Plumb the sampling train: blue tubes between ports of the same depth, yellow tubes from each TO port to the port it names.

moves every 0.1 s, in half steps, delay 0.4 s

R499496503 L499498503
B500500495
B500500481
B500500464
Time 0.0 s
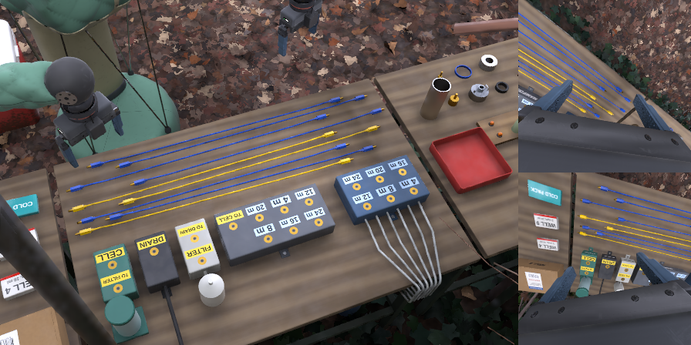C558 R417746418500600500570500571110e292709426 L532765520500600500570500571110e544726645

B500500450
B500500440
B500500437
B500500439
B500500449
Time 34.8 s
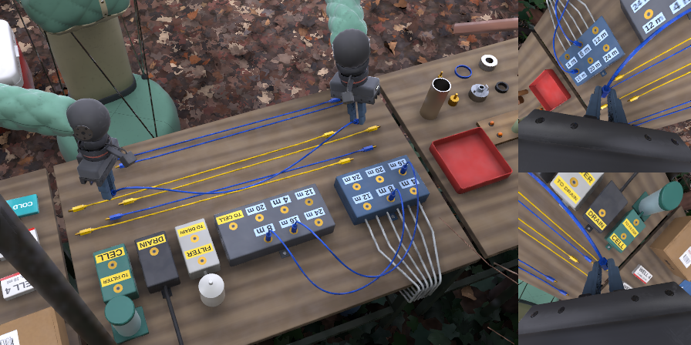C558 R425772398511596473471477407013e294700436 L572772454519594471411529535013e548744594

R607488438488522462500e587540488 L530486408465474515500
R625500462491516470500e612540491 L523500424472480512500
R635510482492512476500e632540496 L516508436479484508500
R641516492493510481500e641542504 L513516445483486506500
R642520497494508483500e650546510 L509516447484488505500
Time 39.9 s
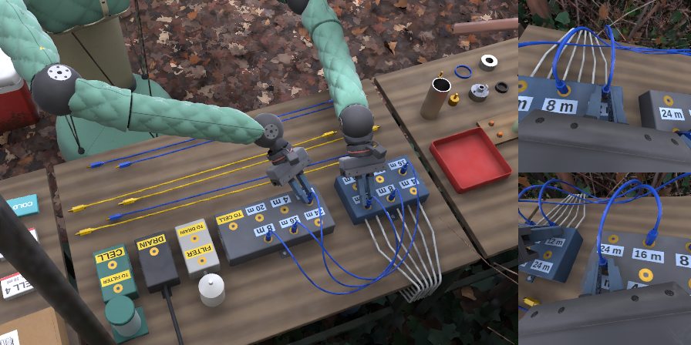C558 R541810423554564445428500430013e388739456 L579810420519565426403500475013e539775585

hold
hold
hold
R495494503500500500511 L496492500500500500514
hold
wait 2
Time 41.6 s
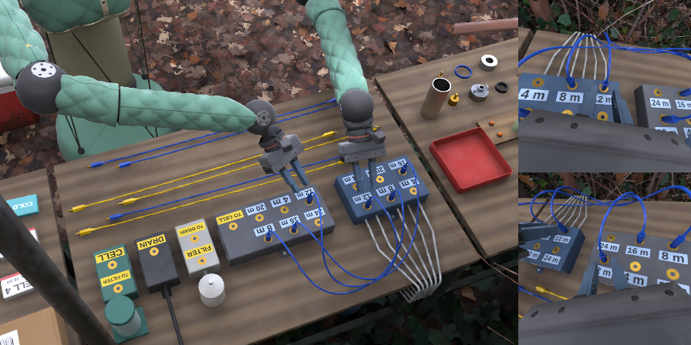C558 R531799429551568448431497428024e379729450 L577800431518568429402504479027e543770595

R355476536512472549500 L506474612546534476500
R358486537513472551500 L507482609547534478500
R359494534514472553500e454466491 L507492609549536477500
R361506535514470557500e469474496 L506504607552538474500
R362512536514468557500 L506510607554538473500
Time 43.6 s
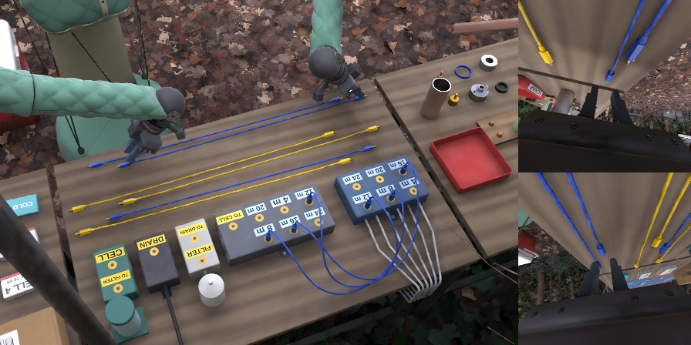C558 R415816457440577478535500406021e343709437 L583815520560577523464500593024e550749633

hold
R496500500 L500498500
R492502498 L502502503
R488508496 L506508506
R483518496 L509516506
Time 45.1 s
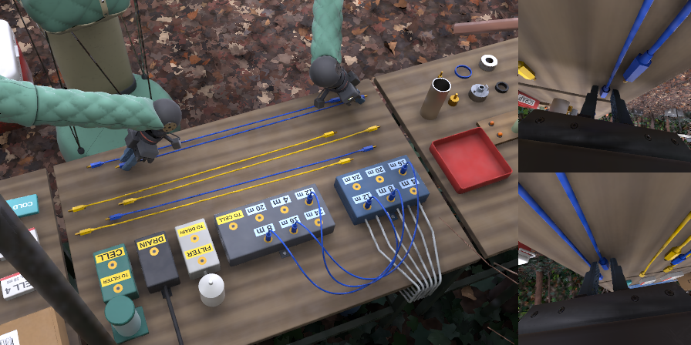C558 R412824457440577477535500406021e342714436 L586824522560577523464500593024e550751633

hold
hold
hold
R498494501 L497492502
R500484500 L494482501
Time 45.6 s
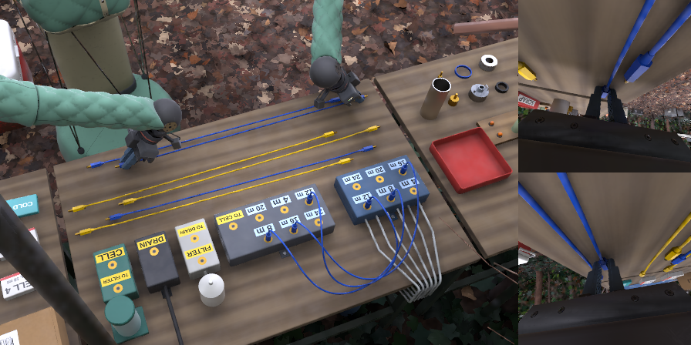C558 R412824457439576477535500406013e343714436 L586824522560577523464500593013e550751633

R504464500501500497500 L493462497
R511446498499502494500e500472504 L493444493497498502500
R521426489494508487500e494460506 L496424479491494508500
R531412478492514479500 L500412467485490514500
R543400464491522470500 L505398447478486521500
R550398452488526462500 L509394435472484527500
R558396442485530457500 L515394425469482529500e503480444
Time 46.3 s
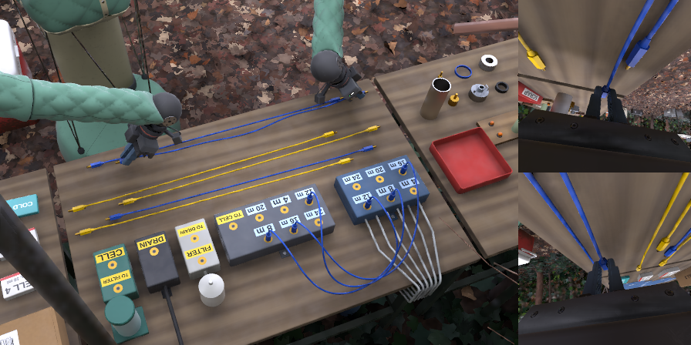C558 R415814456443579478533497406013e340707437 L585814520557579522463501593013e550748633

R561398436483532454500 L518398418467480530500
R566408424482532452500e476478503 L519408406463480532500
R567428411482532452500e482490502 L523426396462478533500
R573444398481534451500e492504498 L529442380462478533500
R573456386482534448500e496520493 L533454371463478535500
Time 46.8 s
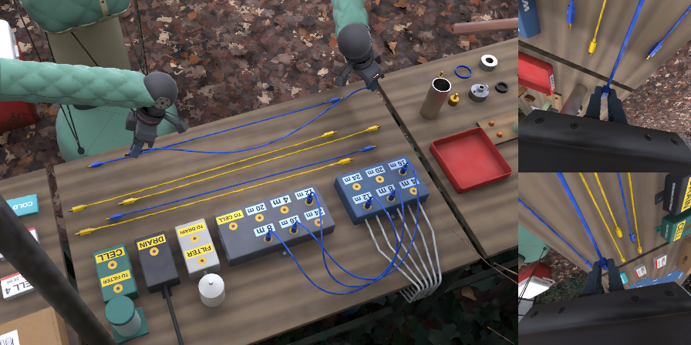C558 R429787443467592479505479402013e328696437 L588787502534594507447513584013e551743624

R572464382481534446500e502528492 L532462367461478536500
R573464379481536446500e512530493 L533462364460476534500
R574464384479536447500 L534462368462476533500
R573462386480534449500 L533462371462478533500
R582468397481532451500 L529466376462478530500
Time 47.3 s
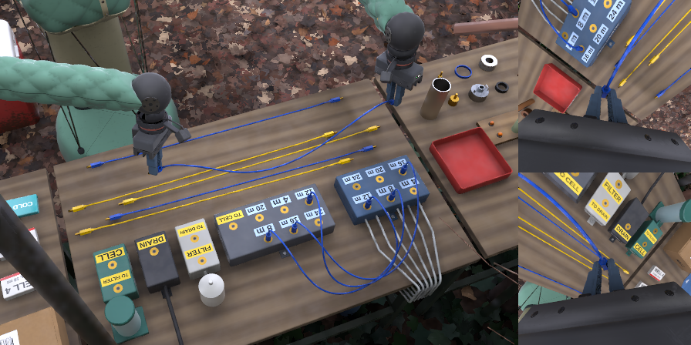C558 R449773415502595469463472412013e323695437 L597773470503597477426517565013e549743599

R591478415482528457500 L518478390468480527500
R603490443485524465500e599542507 L501492410473484521500
R615504469486520471500e618540516 L486504424480486517500
R628514491490516476500 L477512437482488513500
R636520503492512479500 L467518443484490512500
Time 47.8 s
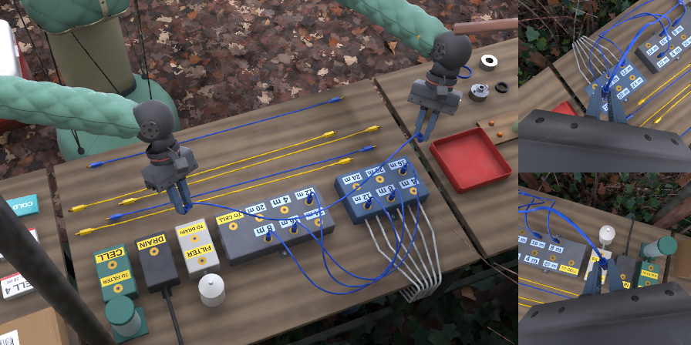C558 R471765386529581450428484432013e330702436 L606765437482582446411510544013e538740566

R635522508491512482500 L466522453486492511500
R633524516492510484500 L462520458487494510500
R628524531493508485500 L457518480491494508500
R617524547494506490500e640556570 L450518507493494507500
R606524568497504495500e632552576 L443518538
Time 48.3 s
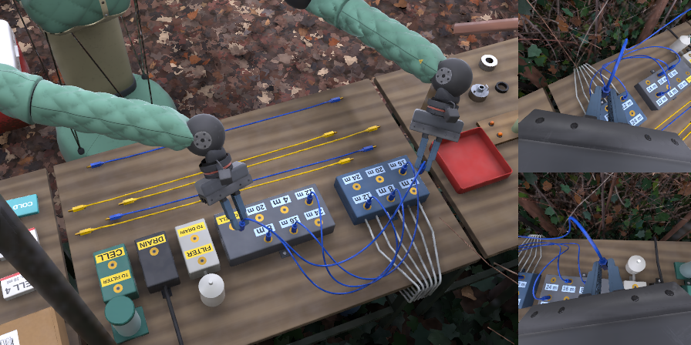C558 R504768382537570439417496445013e359710442 L601769418478570432406503534013e532744554

R598522582498502497500e624550578 L436518556497500502500
R588526584 L432520566
R584532582 L431524567
R569542570 L442534558
R555554558 L453544546
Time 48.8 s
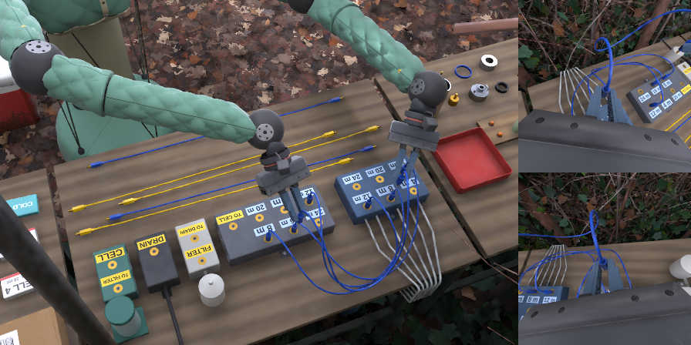C558 R535775395539565435414501449013e389719458 L588776421477565427405501530013e539759572

R530566533 L472554527
R512578516 L485562514
R500574504 L493558504
R496566505 L494550501
R496548505 L497536502
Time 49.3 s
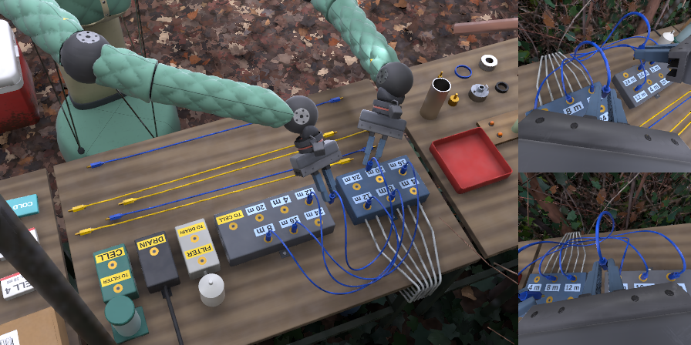C558 R553790411539565435414501450013e407730472 L575788434477564427405500531013e543768592

R495528503 L498522504
R495510503
hold
L498496501
hold
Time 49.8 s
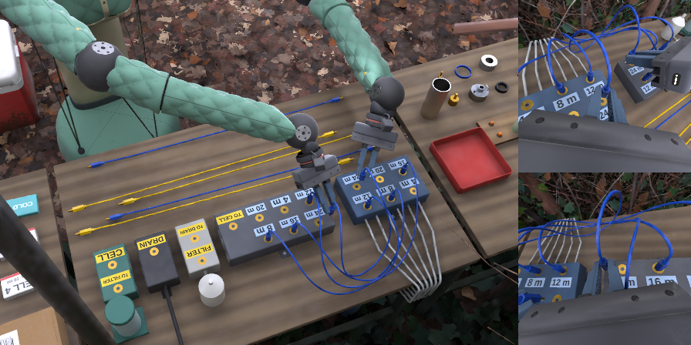C558 R553804412539565435414501449013e409739475 L575799435476564427405500531013e542774594

hold
R487496498 L496500500
R478496495498500501500 L494506501
R468496487 L492514503
R465496486 L492516503498498501500
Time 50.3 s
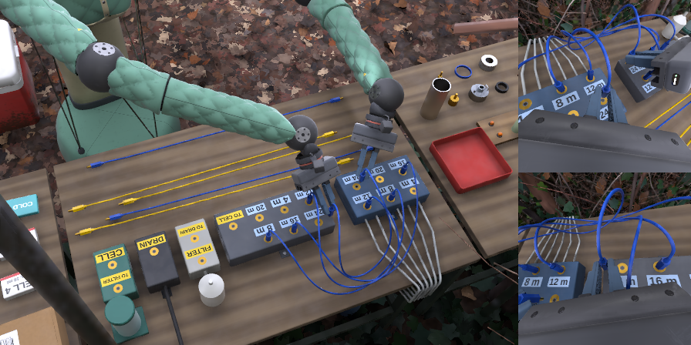C558 R553805411539565435414501449013e409740475 L575800435477564427405500531013e542774594

R471498487 L492514503
R482502494 L495510503
R490506499 L497508502
R494508501 L498510501
R496514500501500502500 L497514499502500499500
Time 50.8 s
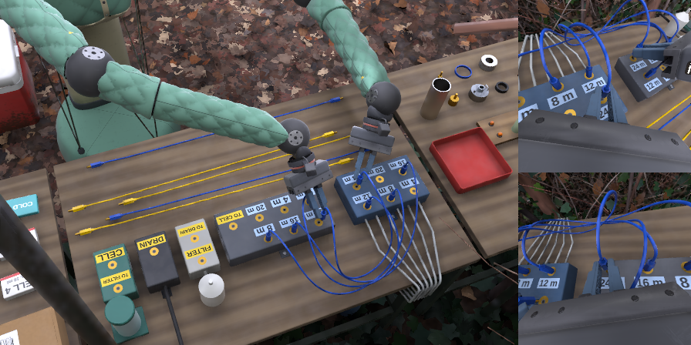C558 R547805408539565434414500449013e403738469 L573804435477564427405500530013e541776595

R496518500 L498516501
R496524500503500501500 L497524499503500498500
R496532500504500502500 L497532499506500499500
R496536500505500504500 L497536499
R496542500508500505500 L497542499507502500500
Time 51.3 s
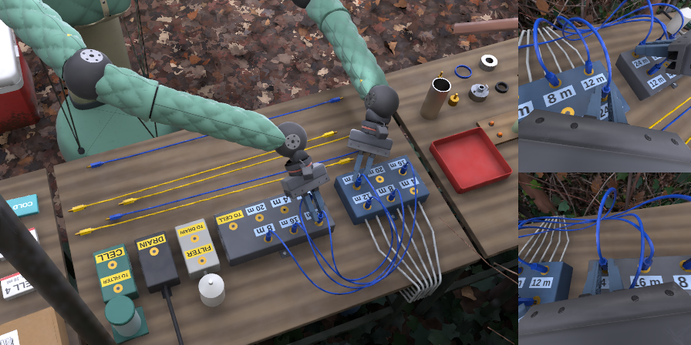C558 R546808408538565434414500449013e404740469 L573807435477564427405500530013e541777595

R496542500 L497542499509502499500
R496532500506502506500
R496522500503502505500 L497522499506500499500
R496510500502502503500 L497510499504500500500
R496500500501500502500 L497500499503500501500
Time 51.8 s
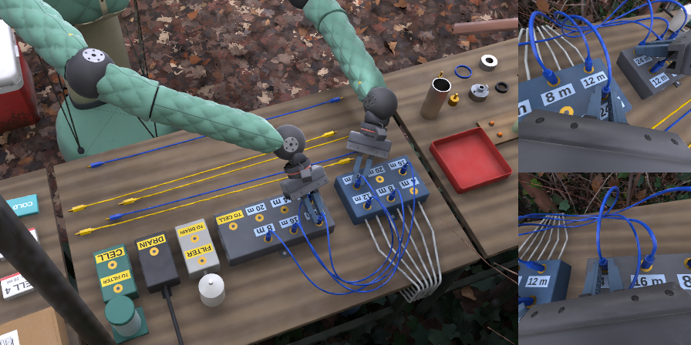C558 R546810408539565435414501449013e405743470 L573810435477564426405501530013e540779593

R496492500 L497492499500500500500
R496492500500500500500
hold
hold
hold
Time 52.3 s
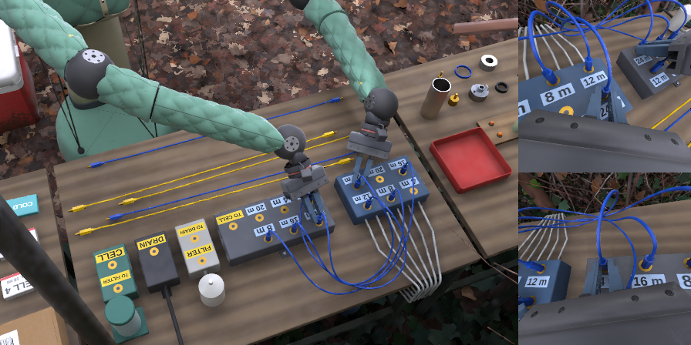C558 R546810408539565434414500449013e404742469 L573810435476564427405500531013e540779594

hold
L495494503500500500500
hold
hold
hold
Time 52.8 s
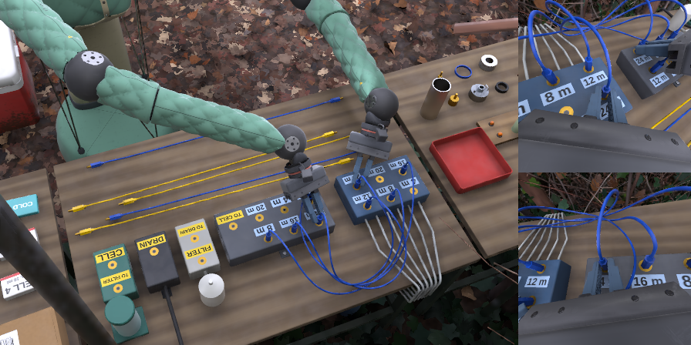C558 R546810408538565435414500449013e403741469 L573810435476564427405500531013e541778594

R496492500497500499514 L497494502500500500514
hold
hold
L497494502
R496496505 L499494503
R494488509 L501486506
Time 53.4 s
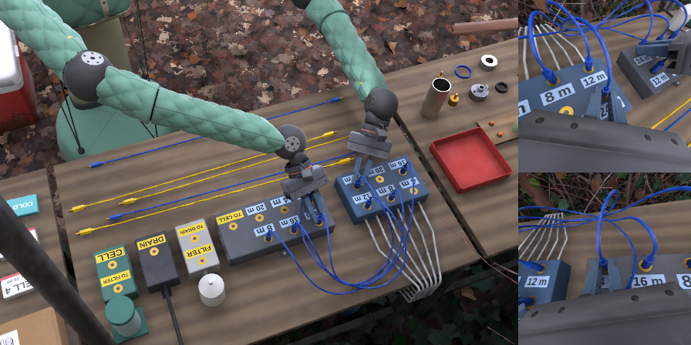C558 R546809408538565434414499449027e403740469 L573810435476564427405500530027e541778595

R486474516 L504472514
R477460524501500502500 L504458526501500497500
R463450532503498505500 L503450538504502495500
R440450540505492511500 L503448550509506492500
R416454543507486519500 L498454558513508487500
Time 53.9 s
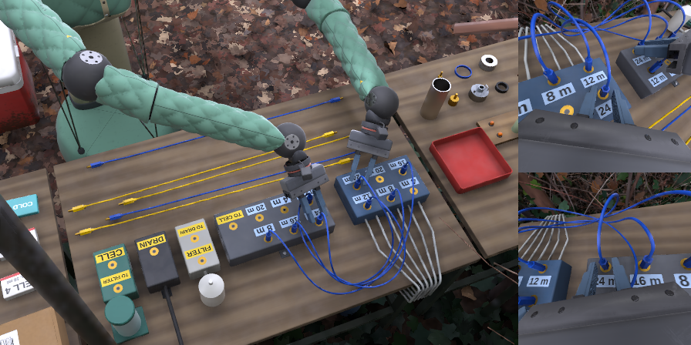C558 R545808409538564434414499449027e402738467 L574807437476564427405499530027e541777596

R392462542511482526500 L494462565519512481500
R377470541513480532497e418454452 L490472567524514478497
R366474539513478536500e416456456 L489474570526516474500
R366478541515476535500e419462461 L489476570526516474500
R361478542516474537500 L491476572527516476500
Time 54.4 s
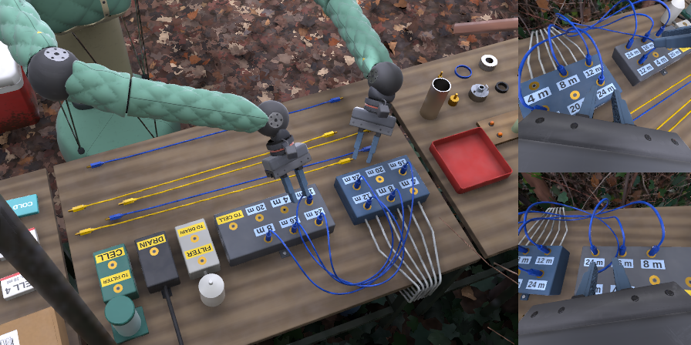C558 R528796419535572440419491442027e385724454 L574796450479573434407506536027e546769606

R363482541514474538500 L489480570527516476500
R358488541516474542500 L489486573530518472500
R358496541518474543500 L486494572531520471500
R358502544519470545500e441484485 L486502572533520470500
R358510544518468548500e449484490 L486510572534520467500
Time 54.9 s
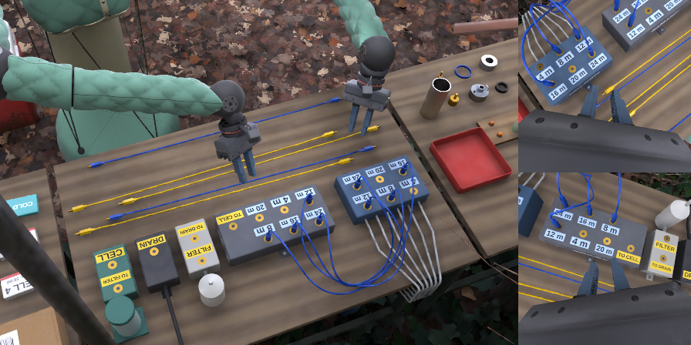C558 R493791429521587455440476424024e359709442 L572791468490589456416516551024e549758615

R357514542519468549500 L486514572535522466500
R354516542519468549500 L487516574537522465500
R358514541519468549500 L485512571535520466500
R356514540517468550500 L486512572535520466500
R358514541519470549500e472496496 L488512571537520468500
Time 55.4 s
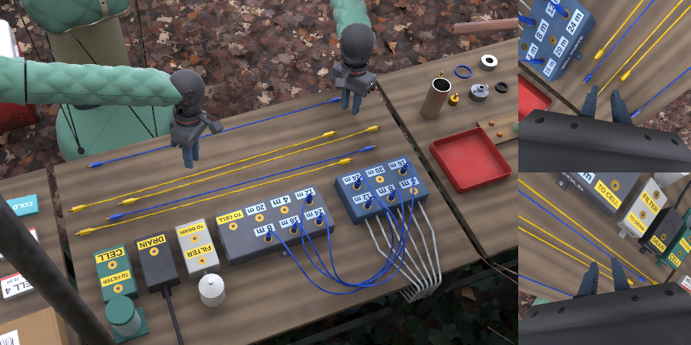C558 R456792440493596471474470408024e339702438 L569793488512598484432520571024e550752622

R362516539518470548500 L486516568537520468500
R376524535516472544500 L488522560531518471500
R385538531515474540500 L489536554528516473500
R409554524513480532500 L491550543522514479500
R427564519509486525500 L491562534518510484500
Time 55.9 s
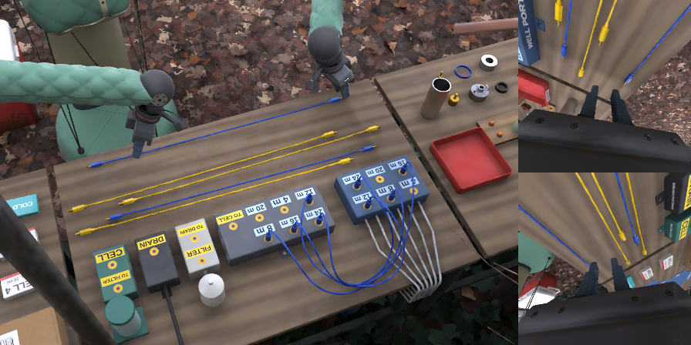C558 R420796450461589479512482402024e327699436 L566797506541591510452511587024e551750627

R448566516506490517500e519538493 L493564526511506488500
R464556511505492511500 L493554519507506493500
R476536508503496508500 L496534512504504495500
R483522506502498503500 L495522508
R492508503 L497506502502500499500
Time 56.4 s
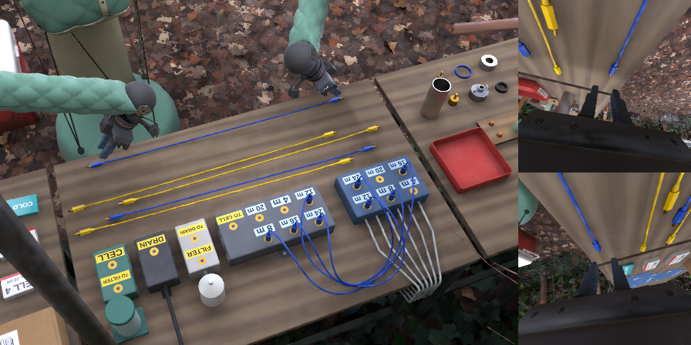C558 R398811456442578479532498405024e324705435 L564811517558579521464502593024e550753630

R496502500500500500500
R498498501
hold
R497498499 L499496503
R492504498 L502500503
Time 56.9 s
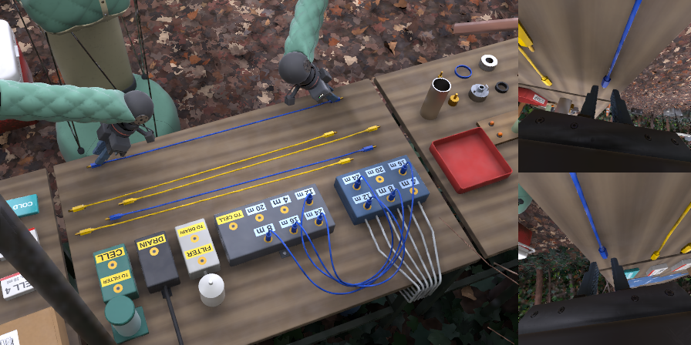C558 R394817457439576478534500406024e325709434 L564817519560577522466500594024e550754630

R489510497 L508508505
R486518497 L510516505
R486524497 L511520507
R489524497 L505520504
R494520499 L502518503
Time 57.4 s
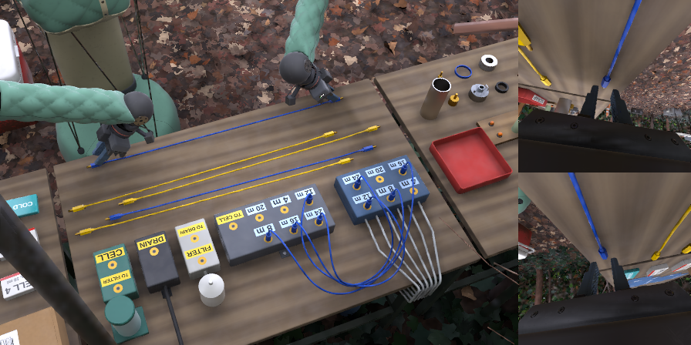C558 R393818457439576478534500406024e325709434 L565818519560577522466500594024e550755630

R498512501 L498512501
R498506501 L498504501
hold
hold
R498500501502498499476 L497500499500502500476
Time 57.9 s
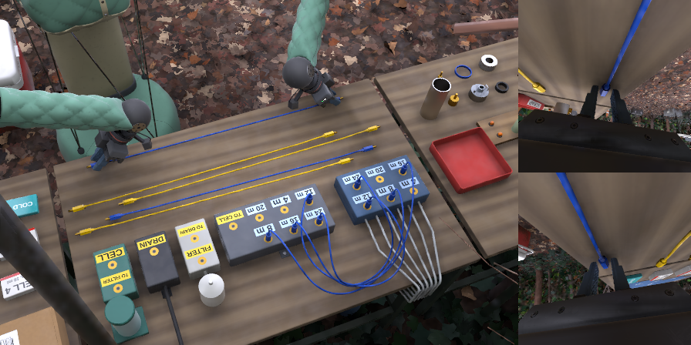C558 R392824456439576478534500406024e324713433 L567824520560577522465500594024e549756631

hold
R498500501499500498500 L497500499500500500500
L498500501
hold
hold
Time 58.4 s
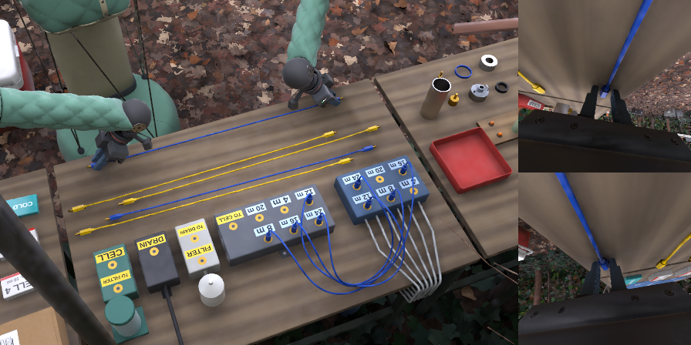C558 R392824456439576478535500406013e324713433 L567824520561577522466500594014e549756631

R499492503 L498492501
R501482502 L496480500
R506462501501502497500 L496460498498498501500
R513444499500504496500 L497442492494496501500
R530428491495508489500e500462507 L506424482487490506500
R544414480490516480500 L514412470480484510500e503480479
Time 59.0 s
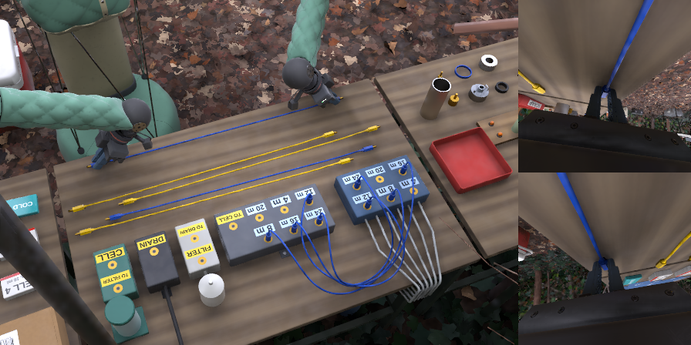C558 R392823456440577478534500406013e324712433 L567823520560577522466500594013e550756631

R563406468486522471500 L525404456472478512500e504478476
R572402457483528466500 L532400445465474515500e504480472
R580400450481530462500 L535398436461470517500
R582404447481532458500 L538400429459468518500
R582416435480532456500 L542414420458468519500
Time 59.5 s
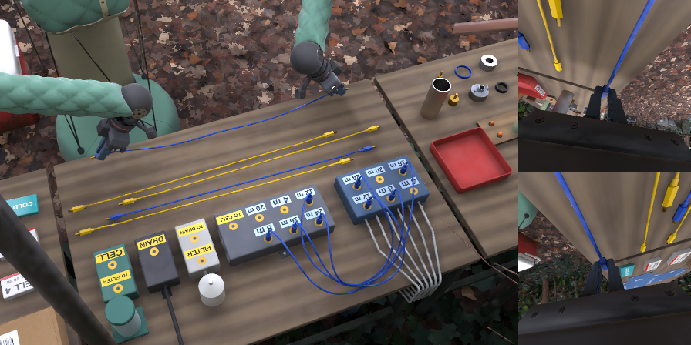C558 R402803452449583479523490403013e320701435 L570803513553583517455511589013e550750630

R583430422480534456500e509490504 L544426411456468520500
R587446406479534454500e517498501 L546444396453466520500
R588458396478534453500 L547456383453464520500
R585466391476536454500 L547464379453464520500
R586466385477538451500 L549464375452462521500
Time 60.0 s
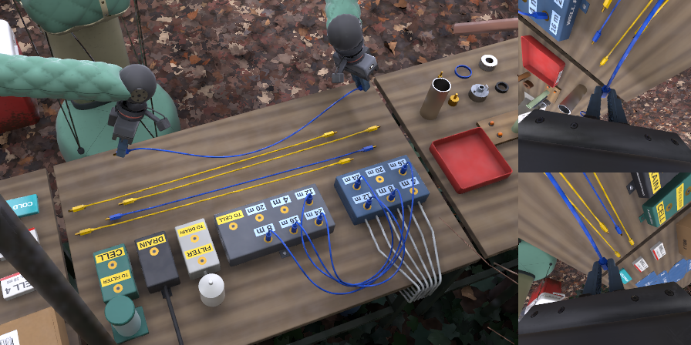C558 R425780436476594475485471405013e317693437 L581780493534594496428529563013e551747620

R588466384477536451500e543524497 L551464374451462519500
R588468384475536452500 L551462374451462519500
R588468388476536454500 L552464378452464518500
R593472392477534455500 L554468382453464520500
R598484408479530459500e595542505 L550482391458468516500
